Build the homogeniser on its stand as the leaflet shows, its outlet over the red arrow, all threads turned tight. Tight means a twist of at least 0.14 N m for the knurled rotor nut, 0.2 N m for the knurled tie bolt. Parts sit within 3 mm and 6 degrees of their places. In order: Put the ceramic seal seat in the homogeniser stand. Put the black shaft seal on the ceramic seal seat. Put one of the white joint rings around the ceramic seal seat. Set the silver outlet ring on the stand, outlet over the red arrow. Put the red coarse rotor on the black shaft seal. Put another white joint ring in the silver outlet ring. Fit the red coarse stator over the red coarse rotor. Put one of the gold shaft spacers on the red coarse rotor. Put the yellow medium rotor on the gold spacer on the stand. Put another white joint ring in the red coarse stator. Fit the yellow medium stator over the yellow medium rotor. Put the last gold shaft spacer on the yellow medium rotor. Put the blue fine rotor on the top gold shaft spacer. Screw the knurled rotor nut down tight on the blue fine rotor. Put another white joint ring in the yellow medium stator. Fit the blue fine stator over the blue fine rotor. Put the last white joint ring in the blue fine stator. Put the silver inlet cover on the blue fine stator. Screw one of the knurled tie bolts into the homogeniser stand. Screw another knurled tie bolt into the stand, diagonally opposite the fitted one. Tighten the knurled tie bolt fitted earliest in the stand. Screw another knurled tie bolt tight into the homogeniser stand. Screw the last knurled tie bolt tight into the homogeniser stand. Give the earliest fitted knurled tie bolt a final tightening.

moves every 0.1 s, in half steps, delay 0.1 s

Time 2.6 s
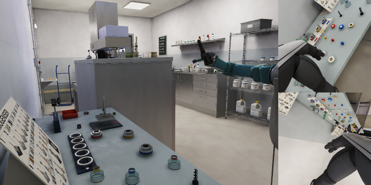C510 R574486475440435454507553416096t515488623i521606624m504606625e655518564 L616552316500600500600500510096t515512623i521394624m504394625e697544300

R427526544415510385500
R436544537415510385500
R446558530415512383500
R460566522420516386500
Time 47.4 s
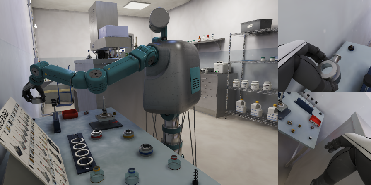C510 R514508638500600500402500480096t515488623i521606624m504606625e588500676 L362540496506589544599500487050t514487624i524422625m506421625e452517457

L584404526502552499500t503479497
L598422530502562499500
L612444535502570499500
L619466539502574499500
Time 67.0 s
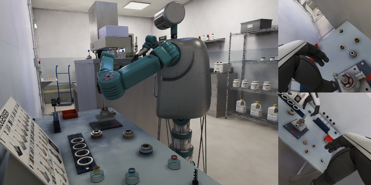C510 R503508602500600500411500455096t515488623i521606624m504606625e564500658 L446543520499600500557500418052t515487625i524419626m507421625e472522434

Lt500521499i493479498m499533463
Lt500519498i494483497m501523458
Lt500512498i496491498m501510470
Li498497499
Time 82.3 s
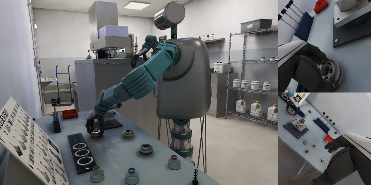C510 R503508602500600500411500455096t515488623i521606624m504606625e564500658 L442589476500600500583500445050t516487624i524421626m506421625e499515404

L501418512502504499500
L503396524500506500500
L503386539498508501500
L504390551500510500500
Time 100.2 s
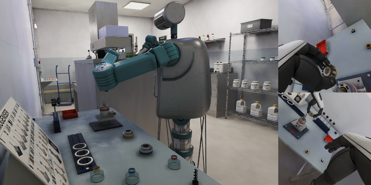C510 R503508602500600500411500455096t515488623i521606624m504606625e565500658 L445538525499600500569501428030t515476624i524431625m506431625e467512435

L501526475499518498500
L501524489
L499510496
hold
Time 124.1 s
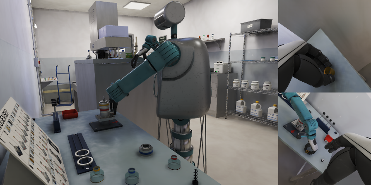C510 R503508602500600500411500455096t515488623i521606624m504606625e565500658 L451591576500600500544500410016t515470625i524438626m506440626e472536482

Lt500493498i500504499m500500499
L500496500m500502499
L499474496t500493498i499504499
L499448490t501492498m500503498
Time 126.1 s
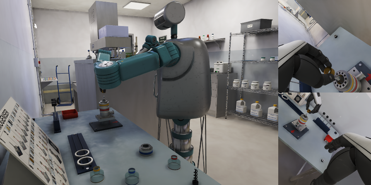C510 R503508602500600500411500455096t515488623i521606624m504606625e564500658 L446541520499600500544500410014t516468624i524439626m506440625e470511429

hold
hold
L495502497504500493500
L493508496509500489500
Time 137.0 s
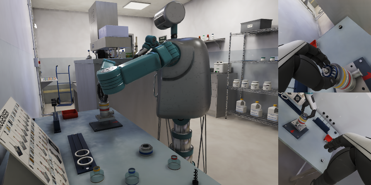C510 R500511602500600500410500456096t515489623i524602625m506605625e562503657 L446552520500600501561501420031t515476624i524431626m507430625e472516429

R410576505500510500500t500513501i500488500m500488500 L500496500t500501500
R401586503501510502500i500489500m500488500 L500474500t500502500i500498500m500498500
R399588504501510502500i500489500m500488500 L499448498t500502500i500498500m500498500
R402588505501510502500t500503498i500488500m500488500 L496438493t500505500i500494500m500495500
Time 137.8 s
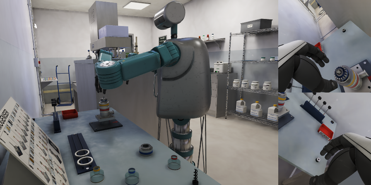C510 R463543604501600499405501468053t515509624i524578626m506578625e543520647 L443540515500600501560501420049t515485625i524421626m507421626e472510426

R404594505501512504500t500505499i500495499m500495499 L440520392498510501500
R404596507501512504500t500503500i500500499m501499500 L437530389498510501500
R406598506501510502500t500504500i500499500m500499500 L435536390500510500500
R414598504502508501500i500503500m500502500 L436538391500510500500e528486473
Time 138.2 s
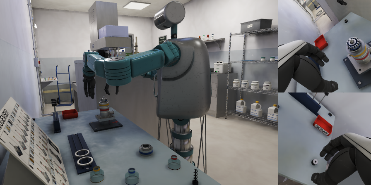C510 R443563605501600499403501475043t515516624i524573625m506574625e532528637 L431544493500600500554500416052t515487625i524420626m507420626e482506413

R424594503503508503500m500501500 L438540393498510501500
R445578503501506504500 L439542397499510502500
R468556503 L445542403498508501500
R486530502501502502500 L457532423498506501500
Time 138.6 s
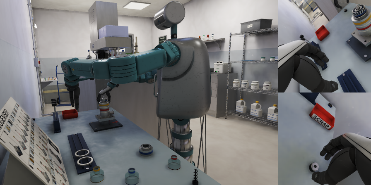C510 R427583606501600500402501480043t515518624i524576625m506576625e521532623 L416553469500600501547501412052t515487625i524420626m507420626e486505410

L471522448498506501500
L485512475
R501500502 L495504491
hold
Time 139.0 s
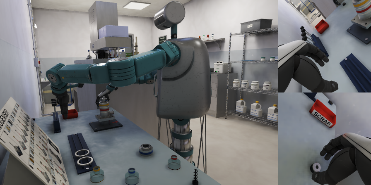C510 R426586606500600500402500480043t515518624i524576625m506576625e521532622 L411557459500600500544500410052t515487625i524420626m507420626e485507411

hold
hold
R500512500t500505500i500496500m500495500
R502524499
R502528499t500505500i500496500m500495500
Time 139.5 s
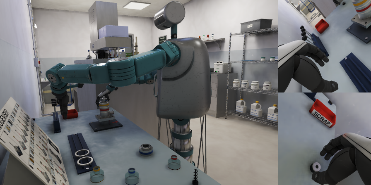C510 R426587606500600500402500480039t515520624i524574625m506573625e521533622 L411557459500600500545500410052t515487625i524420626m507420626e485507411

R502522501t500506500i500494500m500494500
R502514501t500511500i500490500m500489500
R500506500t500511500i500489500m500488500
Rt500510500i500489500m500495500
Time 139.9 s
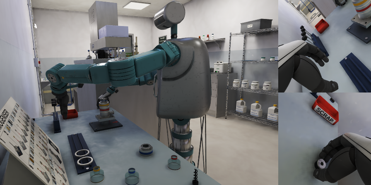C510 R427591607500600500402500480025t516527625i524568625m506566625e521534621 L411557459500600500545500410052t515487625i524420626m507420626e485507411

Rt500499500i500499501m500501500
Rt500507497i499500499m500497498
Rt501512496i499498498m500493497
hold
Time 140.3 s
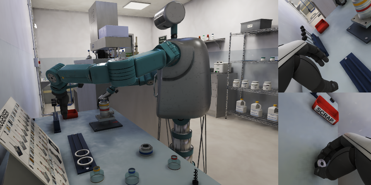C510 R427591607500600500402500480018t515530625i524563626m506563626e521534621 L411557459500600500545500410052t515487625i524420626m507420626e485507411

R500496500i499495499
R501476496500498500500
R503452489500494500500t500511497
R507432465500482500500
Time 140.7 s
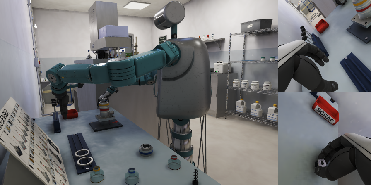C510 R427590606500600500402500480016t516531624i524563625m507562625e521534621 L411557459500600500545500410052t515487625i524420626m507420626e485507411

R514422440500468500500e494476516
R518420418500458500500i499495498e486474510
R521424407500452500500t501513496i499494498m499492497
R521426400499448498500t501515495
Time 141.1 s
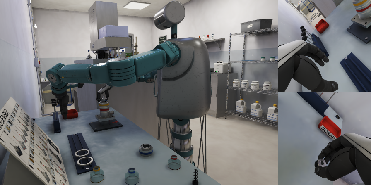C510 R430572593499600500410500457016t516531624i524563625m507562625e519529624 L411557459500600500545500410052t515487625i524420626m507420626e485507411

R520428396499446498500t501516495i499494498
R522432394499444498500m500492497
R524436393498444501500
R524438393498444501500
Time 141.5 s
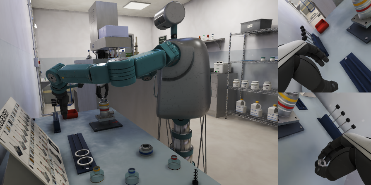C510 R434560574500600501429500429015t516532624i524563625m506562625e513524620 L411557459500600500545500410052t515487625i524420626m507420626e485507411

R523440391499444498500
R525442389499442498500t500510498i499496499m500494498
R524446387500442500500
R524454387500442500500t500510497e460448418
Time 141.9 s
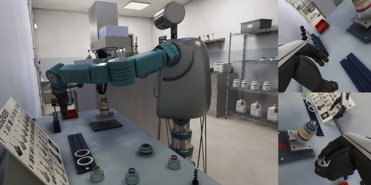C510 R439547551500600500464500407016t516531624i524563625m506562626e504518608 L411557459500600500545500410052t515487625i524420626m507420626e485507411

R526460387500442500500t500511496i500495498e462432417
R523474400500448500500t500513496i499494498m499492497e471432419
R518490418500456500500t500514495e482446422
R511508445499470498500t501515495i499494498m499491496e493468440
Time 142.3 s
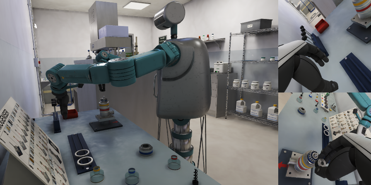C510 R444539528500600500504500400016t516531624i524563625m506562626e496505591 L411557459500600500545500410052t515487625i524420626m507420626e485507411

R507522467498484501500e495488466
R502518485498494501500t500512497i499494499m500493497
Rt500510498i499496499m500494498
hold
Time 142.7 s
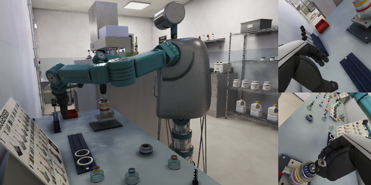C510 R445542520500600500519500402016t516531624i524563625m506562625e495501582 L411557459500600500545500410052t515487625i524420626m507420626e485507411

hold
hold
hold
hold
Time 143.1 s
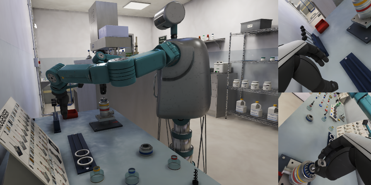C510 R445542520500600500519500402016t516531625i524563625m506562626e495501582 L411557459500600500545500410052t515487625i524420626m507420626e485507411

R499500502
hold
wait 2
R502512499501500502500
R504522499501500504500e501508512
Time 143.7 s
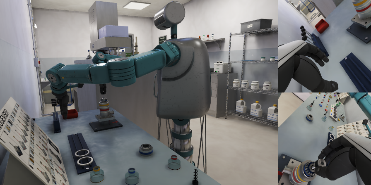C510 R445542520500600500519500402016t516531625i524563625m506562626e495501582 L411557459500600500545500410052t515487625i524420626m507420626e485507411

R502526499e501506510
R500522500e499500502
R500514500
hold
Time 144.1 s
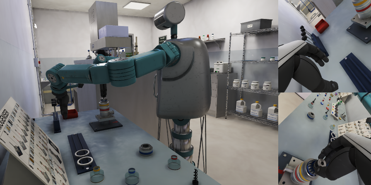C510 R445547520498600500519500402016t516531625i523563625m506562626e496502584 L411557459500600500545500410052t515487625i524420626m507420626e485507411

hold
R498502501500540500500t499512496i499495499m500493497e500488550
R500502500500580500500t499514495i499494498m500492496
R502502501498594501500t500516495i499493498e508470585
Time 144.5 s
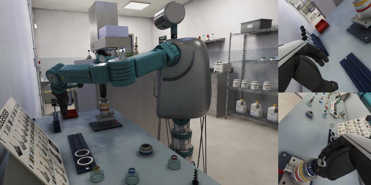C510 R445547520498600501501501400016t515531625i523563625m506561625e496500593 L411557459500600500545500410052t515487625i524420626m507420626e485507411

R500504500498590499500t501518494i499492497m500490496
R500504500498584499500t502523491i499489496m500487494
R500504500499584498500t502525490i498489496e504494515
R500504500500588500500t503525490m499487494e501534496
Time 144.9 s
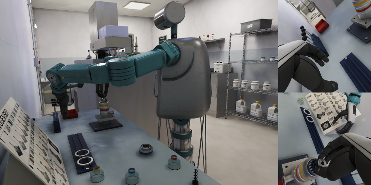C510 R446547520499600501447500415015t514532624i524562624m506562625e497494600 L411557459500600500545500410052t515487625i524420626m507420626e485507411

R500504500500596500500m499486494
R500504500500608500500
R498506501500616500500t502518494i499492498m500490496
R498506501501620502500t500505499i500498500m500497499
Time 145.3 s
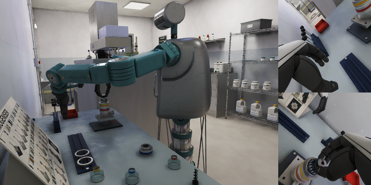C510 R446547520501600501405501467015t514532624i524562624m506562625e496498596 L411557459500600500545500410052t515487625i524420626m507420626e485507411

R498506501501600502500t500499500i500501500m500501500
R498506501500516500500t500499500i500502500m500502500
R501504502502428499500t500499500i500502500m500502500
R501502504500384500500t500499500i500503500m500502500e508500593
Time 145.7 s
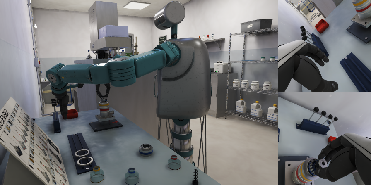C510 R445548519500600500401500514019t514529624i524563625m506564625e495500588 L411557459500600500545500410052t515487625i524420626m507420626e485507411

R501500502500378500500i500501500
R500498500500390500500e510482557
R498498501498404501500e505464532
R496496501498412501500
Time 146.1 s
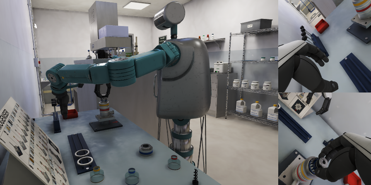C510 R446549520501600501416501445022t514529624i524565625m506565625e497498599 L411557459500600500545500410052t515487625i524420626m507420626e485507411

R496498501498414501500
R498498501498414501500
R500498500500416500500t501505500i500497501m500495500
R499500498500418500500i500501500 L500500500
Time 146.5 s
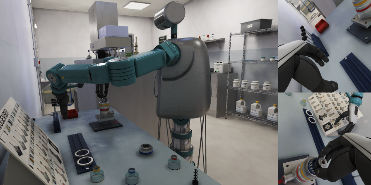C510 R445548520500600500464500407022t514528624i524565625m506565625e497499599 L411557459500600500545500410052t515487625i524420626m507420626e485507411

R500502500500418500500t501505500m500498500e488496414
R500502500500438500500t501508497i499496498m500497498
R500500500501496502500t502519493i498490498m500491496e495484497
R502500499501550502500t503529487i498485495m499486493e501496562
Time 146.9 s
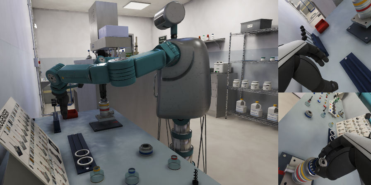C510 R445548520500600500518500402017t515531624i524564625m506563625e495500585 L410557459500600500545500410052t515487625i524420626m507420626e485507411

R502500501500576500500t502526490i498489497m499489495
R500498500500580500500t502521492i498491497m500491496
R500498500500580500500t504523491i498490497m500489495
R500500500498580501500t504528488i498487496m500487494
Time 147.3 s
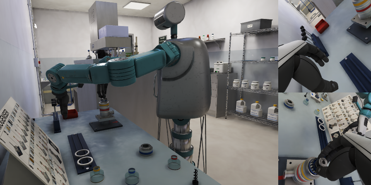C510 R445548520500600501473501404015t514533624i524563625m506562625e496498597 L411557459500600500545500410052t515487625i524420626m507420626e485507411

R500500500498582501500e502480514
R501500498500582500500t504527489e499518496
R499500498500586500500t504526489i498488496m499488494e499546484
R499500498500602500500
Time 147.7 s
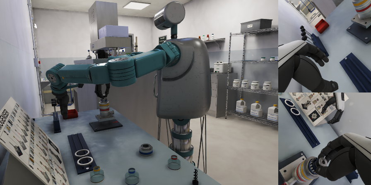C510 R446548520500600501420501440014t514533624i524563625m507562625e497497600 L411557459500600500545500410052t515487625i524420626m507420626e485507411

R499500498500616500500t503519493i498492497m499491496
R498500499500624500500t501507498i499497499m500497499
R498498499501610502500t500499500i500501500m501501500
R498498501502528501500i500502500m501502500
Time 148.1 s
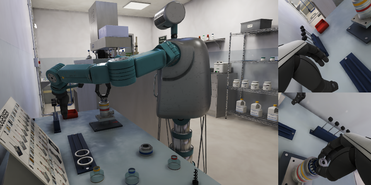C510 R446548520501600499400501506015t513532624i524562625m506562625e495499588 L411557459500600500545500410052t515487625i524420626m507420626e485507411

R501500502502436499500t501500500i500503500m500502500e501492556
R499502504501386498500t501499500i500503500m500502500
R499500504500378500500m500502500
R500500500498390501500t500499499i500500501e511486561
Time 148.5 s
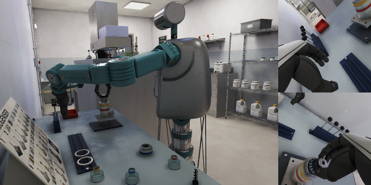C510 R445548520500600501404500474021t514529624i524566625m506565625e496499597 L411557459500600500545500410052t515487625i524420626m507420626e485507411

R502500499498404499500i500499500e505464534
R498498501499412498500t500498500i500499500
R496498501498414501500t501498501i500501500
R498500501498416499500
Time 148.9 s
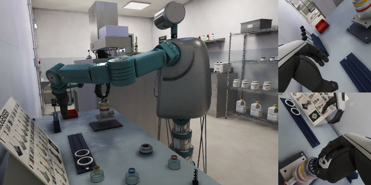C510 R446548520500600501442501418023t514528624i524565625m507566625e497497600 L411557459500600500545500410052t515487625i524420626m507420626e485507411

R500500500499418498500t501502500i500498500m500498500
R499500498500418500500t501505500i500495500m500496500
R499500498500418500500e492500419
R500500500500430500500t500504500i499501500m500496500e493482417
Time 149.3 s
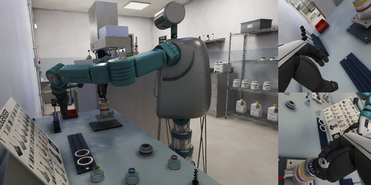C510 R445548520500600500497500400019t515529624i524564625m507564625e496501588 L411557459500600500545500410052t515487625i524420626m507420626e485507411

R498500501501484502500t500504499i499497499m500498499
R501500502501542502500t501516495i498491497m499494497
R501500504500572500500t503527489i498486496m499489495
R501500502500580500500t504529488i498485495m499487495
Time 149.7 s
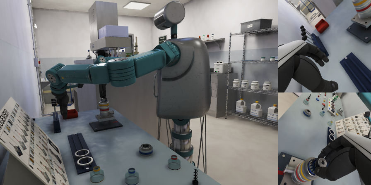C510 R445548520500600500498500400016t514532624i524563625m506563625e496499593 L411557459500600500545500410052t515487625i524420626m507420626e485507411

R500500500500582500500i498484495m500486494
R500500500499580502500
R500500500498580501500i497485495e503470518
R502500499500582500500t504525490i496487495m499488495e501506502
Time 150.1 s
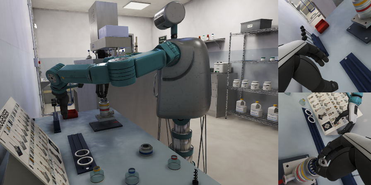C510 R446548520499600501444500417014t514533624i525562625m507562625e497492601 L411557459500600500545500410052t515487625i524420626m507420626e485507411

R501500498499584498500t504523491m499489495e498540486
R499500498500598500500t504522492i497488496
R500500500500614500500t504519494i498490497m499491497
R498500499500624500500t501508498i500496499m500496499
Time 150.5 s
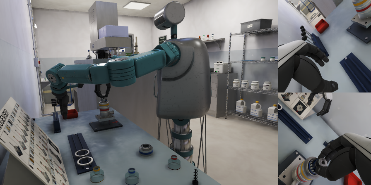C510 R446548520500600500405501469015t514532624i524562625m506562625e496497594 L411557459500600500545500410052t515487625i524420626m507420626e485507411

R498500499500620500500t499500500i500500499m500501500
R500500500501546502500t500500499i500501500
R500500500502450501500t501500499i500503500m500502500
R501500504502392499500t501499500m500502500
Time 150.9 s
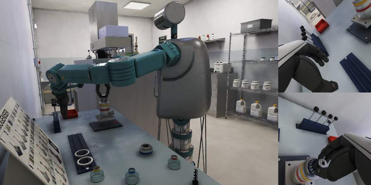C510 R446548520500600500402500520019t513529624i524563625m506563625e495498587 L411557459500600500545500410052t515487625i524420626m507420626e485507411

R501500504499378498500t500499500i500503500m500503500e510498587
R500500500499388498500e510488564
R499500498498402501500m500501500e507468538
R498498501498412499500t500499500e503476518
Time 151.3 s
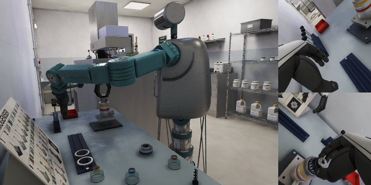C510 R446548520500600501413501450023t514528624i524566625m506566625e497497599 L411557459500600500545500410052t515487625i524420626m507420626e485507411

R498498501498418499500
R498500501498418499500t501499500
R498498499498418499500t501501500i500499500m500499500
R499498498500418500500t501504500i500496500m500496500
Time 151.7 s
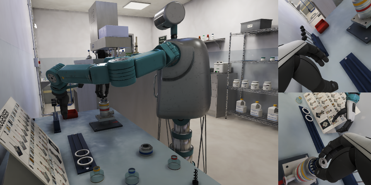C510 R445548520500600500464500407024t515527624i524567625m506566625e497499598 L411557459500600500545500410052t515487625i524420626m507420626e485507411

R499500498500418500500
R500502500500420500500t500504500i500495500m500496500e492488407
R500502500501464502500t500501500i500499500m500499500
R498500501501528502500t501513496i499494498m500494497
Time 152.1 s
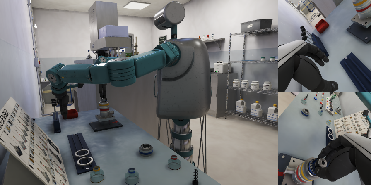C510 R445548520501600500519500402019t515530624i524563626m506563625e495499584 L410557459500600500545500410052t515487625i524420626m507420626e485507411

R501500502500568500500t502525491i498490496m500490495
R501500502500580500500t502523492
R500498500501580502500t504523491i498488496m499489495
R500498500499580502500t505526490i498487496m499488495
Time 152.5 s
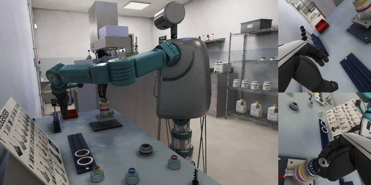C510 R445548520501600501480501402016t514532624i524563625m507563625e496498595 L411557459500600500545500410052t515487625i524420626m507420626e485507411

R500500500498580501500t505527489i497486495m499488495e504460522
R502500499498582499500e502492508
R501500498500584500500e500532492
R499500498500594500500e497542474
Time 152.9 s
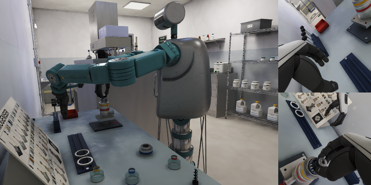C510 R446548520500600500425500434015t514533624i524563625m506562624e497494600 L411557459500600500545500410052t515487625i524420626m507420626e485507411

R499498498500608500500
R498498499500620500500t502513496i499493498m500494498
R498498499500626500500t499500500i501500500m500501500
R498498499501574502500t500499500i500501500
